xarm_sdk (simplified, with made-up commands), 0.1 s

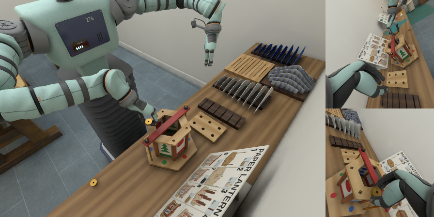R 457 -30 210, -1 -1 -100, 91 42 -1, 21, tips 13 22 105, 20 55 106, 6 55 105. L 458 327 291, 0 0 -100, -64 76 0, 13, tips 13 -27 104, 18 -52 106, 4 -52 105. Base. Camera 785 -234 689, -51 44 -74, 70 71 -7
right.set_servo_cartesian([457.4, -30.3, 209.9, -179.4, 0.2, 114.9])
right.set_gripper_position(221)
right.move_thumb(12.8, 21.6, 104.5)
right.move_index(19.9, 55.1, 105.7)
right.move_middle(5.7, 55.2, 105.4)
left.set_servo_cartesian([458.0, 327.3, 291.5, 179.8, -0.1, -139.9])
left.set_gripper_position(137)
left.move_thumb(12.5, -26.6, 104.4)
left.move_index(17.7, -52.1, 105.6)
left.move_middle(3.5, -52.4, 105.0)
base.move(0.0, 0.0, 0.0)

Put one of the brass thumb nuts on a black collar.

right.set_servo_cartesian([471.5, 18.2, 218.3, -179.9, 0.0, 116.4])
right.set_gripper_position(64)
right.move_thumb(13.7, 30.4, 102.0)
right.move_index(19.1, 49.8, 104.4)
right.move_middle(5.6, 51.2, 104.1)
left.set_servo_cartesian([458.0, 327.5, 291.0, 179.8, -0.1, -139.9])
left.set_gripper_position(136)
left.move_thumb(12.6, -25.8, 104.1)
left.move_index(17.6, -52.0, 105.6)
